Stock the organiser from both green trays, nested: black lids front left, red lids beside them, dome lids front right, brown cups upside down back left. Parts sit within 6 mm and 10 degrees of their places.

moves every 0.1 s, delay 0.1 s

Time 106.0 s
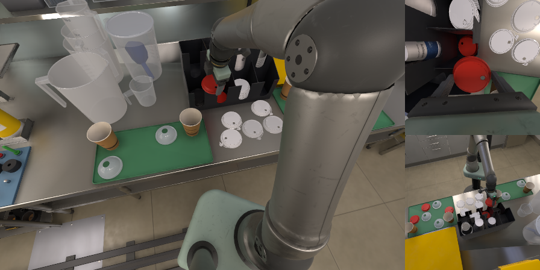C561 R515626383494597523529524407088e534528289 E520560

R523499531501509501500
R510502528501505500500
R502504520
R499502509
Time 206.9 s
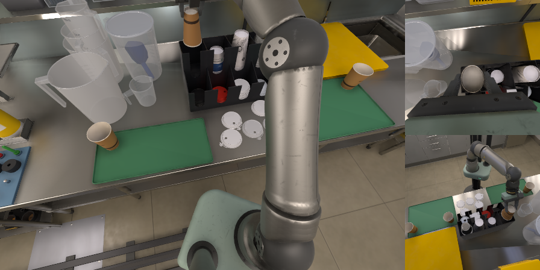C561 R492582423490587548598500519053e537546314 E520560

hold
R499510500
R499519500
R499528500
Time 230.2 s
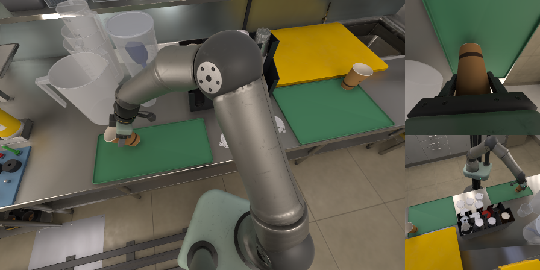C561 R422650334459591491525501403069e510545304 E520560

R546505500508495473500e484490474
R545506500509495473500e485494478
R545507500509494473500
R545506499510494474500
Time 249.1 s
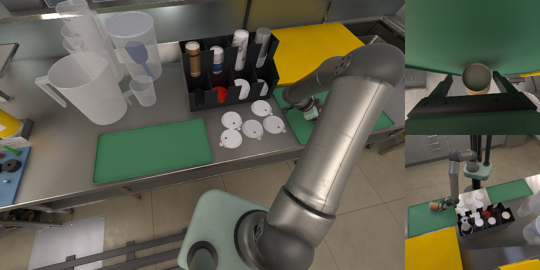C561 R639662364585552490512500599096e577559317 E520560

R496500501499500490500
hold
hold
hold
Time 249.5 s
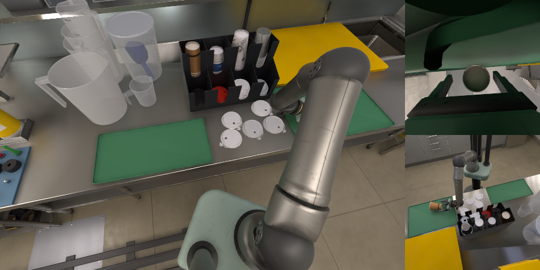C561 R637662364592537489512500599096e572564323 E520560

R500500500499500500460
R500500500500500500460
R500500500500500500460
R500500500500500500489
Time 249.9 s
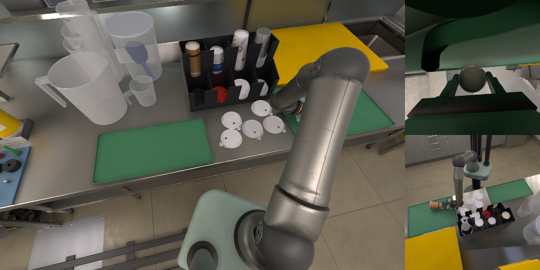C561 R637662364592537489512500599063e572564323 E520560

R499497500500500501500
R498486500500502503500
R496473500501504505500
R486465501504507509500e501471478
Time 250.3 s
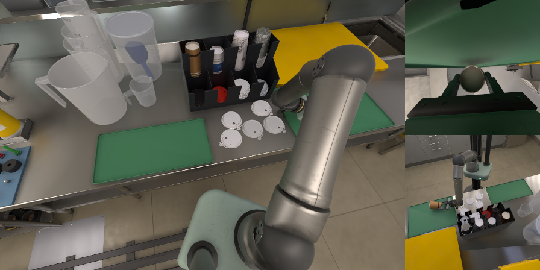C561 R637658364591540487514500599057e572562322 E520560

R476462502506510513493
R469461503507512516500
R464462505508514518500
R462462505508514519500
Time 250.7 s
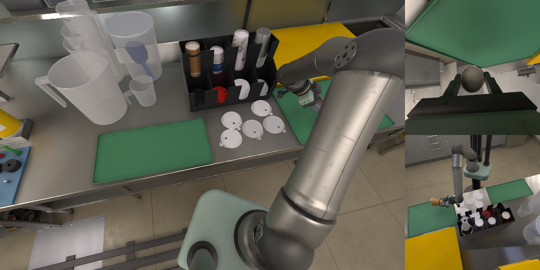C561 R626641365578559479529495595054e571549311 E520560

R462462506508514519500
R462462506509514519508
R461462506509514519500
R459463507508514518500
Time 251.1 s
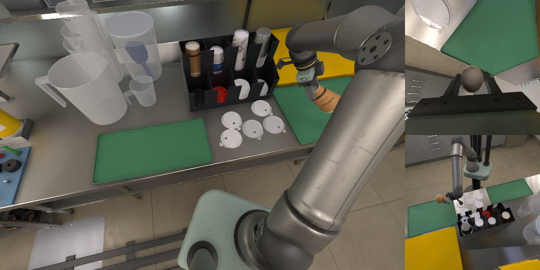C561 R609625368554581475550494586053e570540302 E520560

R457465508509513517500
R454469509509512515500
R451471509510512514500
R449476511510511512500
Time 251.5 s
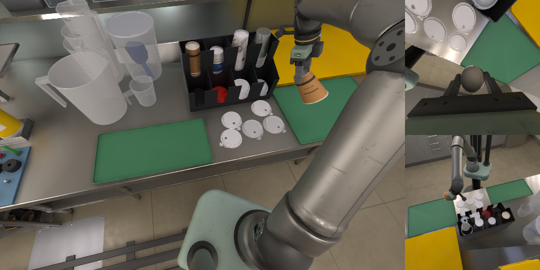C561 R590610372528594480567496574053e567535297 E520560

R448479511510510511500e493494493
R447483512510509509500e492494494
R448486512510509507500
R446486513510508507500
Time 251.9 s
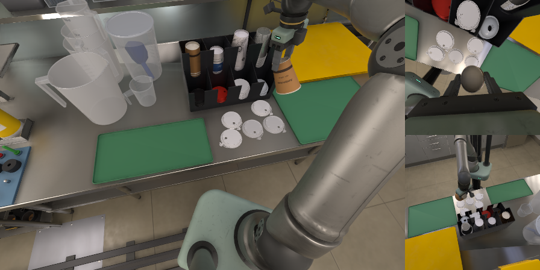C561 R567601377512599492578496563053e563532293 E520560

R446486513510508507500
R447486512510508507500
R447485512510508507500
R447486512510508507500
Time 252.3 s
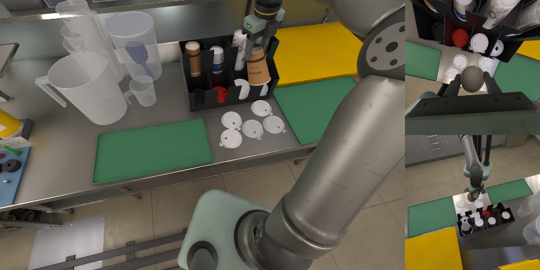C561 R543594383502600506585495552053e557529291 E520560

R447486512510508507500
R447485512510508506500
R448485513511508506500
R449485515511508507500
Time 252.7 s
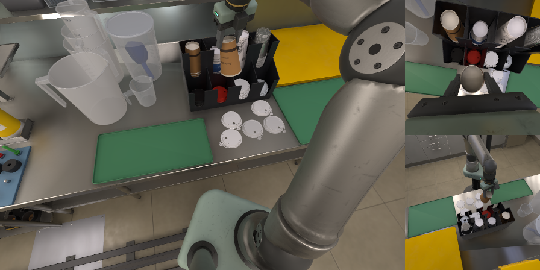C561 R520588389495598521592496540053e550528290 E520560

R450486518510508507500
R455490528510508506500
R462493539510508505500
R473496547509506504500
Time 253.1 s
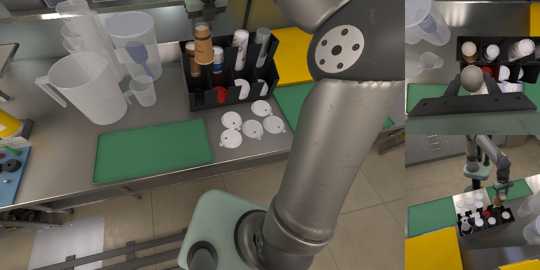C561 R499583400490592537596499528053e543530294 E520560

R483499551508505503500
R490501545507504502500
R494502535505503501500
R497501519503502500500
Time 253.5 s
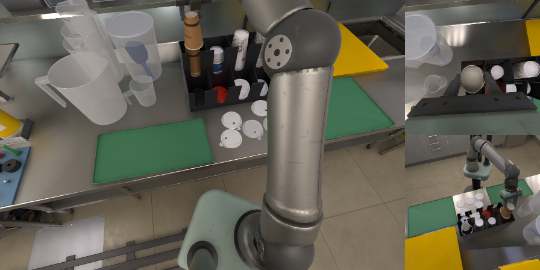C561 R492582419490588547598501521053e536541308 E520560

hold
R501499500
hold
R501502500
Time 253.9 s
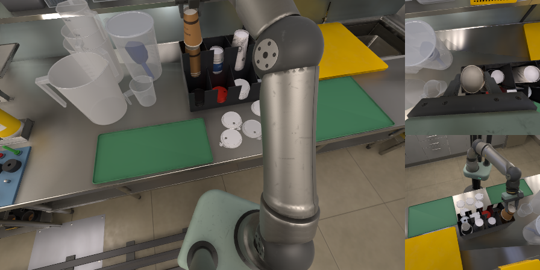C561 R492582423490587549598500519053e534545312 E520560

R500508500500500502500
R500516500500500504500
R501524500499500503500
R501528500
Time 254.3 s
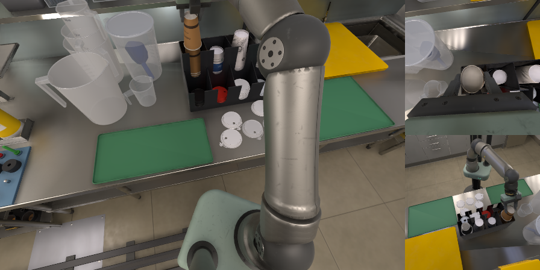C561 R492587423487586549598503519053e535544311 E520560

R500526500
R500521500
R500518500e505501502
R500516500e505502502
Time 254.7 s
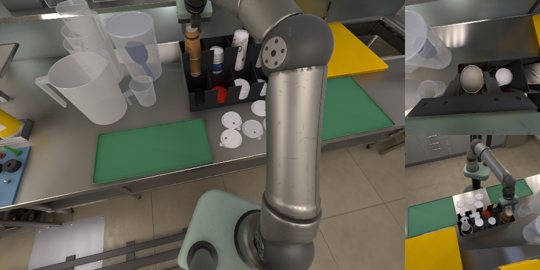C561 R492598423487587548598504519053e537544312 E520560

R500509500
R499503499
hold
R500500500
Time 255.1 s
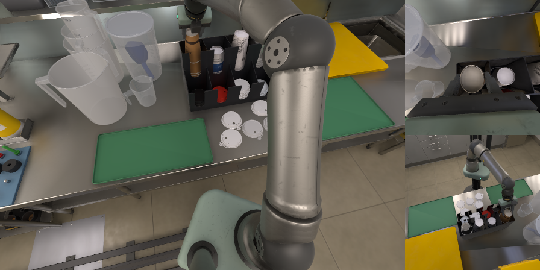C561 R492601423487587548598504519055e538545312 E520560

R500500500500500500540
R500500500500500500540
R500500500500500500527
hold
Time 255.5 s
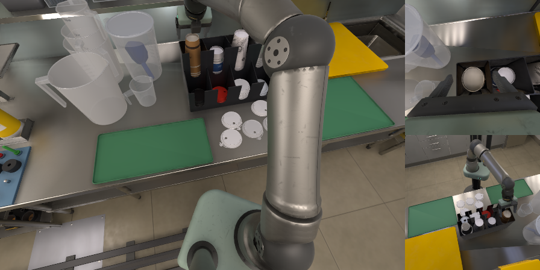C561 R492601423487587548598504519096e538545312 E520560

R501500498
R503500486
R506499472
R509498460
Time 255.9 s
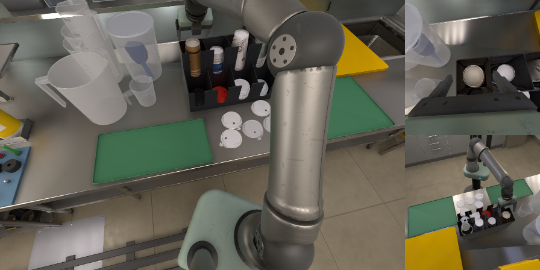C561 R492601418487587548598504519096e539542310 E520560

R510500454
R511500451
R511500450
R510500451
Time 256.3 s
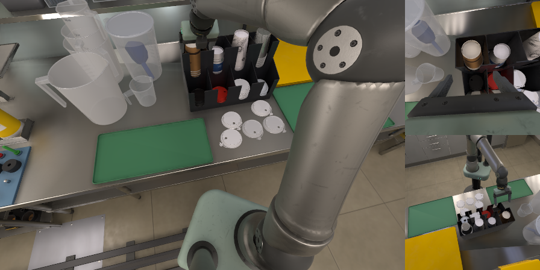C561 R497601398487586549598504519096e543530293 E520560

R510500451
R511500451
R510500452
R508500460
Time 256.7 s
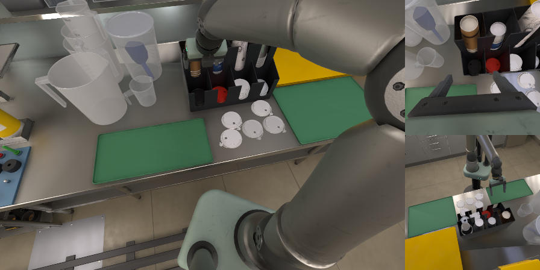C561 R501601376487586549598504519096e543521272 E520560

R506500471
R503501485
R501501495
hold
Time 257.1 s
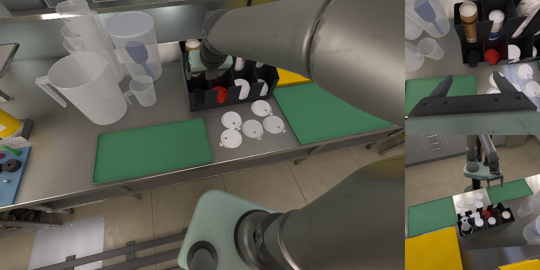C561 R503601365487586549598504519096e542518258 E520560

hold
hold
hold
hold
